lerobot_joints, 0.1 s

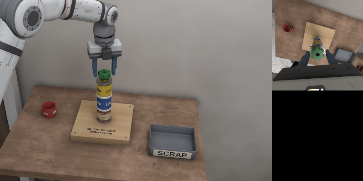R joints 26 33 82 0 65 134, 602 -267 1029, 1 0 -100, 34 -94 0, 55. Torso joints 489. Camera -427 -406 1695, 81 2 -58, 6 -100 6
{"j1.pos": 26.3, "j2.pos": 33.1, "j3.pos": 81.6, "j4.pos": 0.2, "j5.pos": 64.8, "j6.pos": 133.9, "grip.pos": 50, "t1.pos": 488.9}

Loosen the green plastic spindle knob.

{"j1.pos": 26.3, "j2.pos": 33.3, "j3.pos": 81.5, "j4.pos": 0.1, "j5.pos": 64.9, "j6.pos": 134.5, "grip.pos": 30, "t1.pos": 488.9}
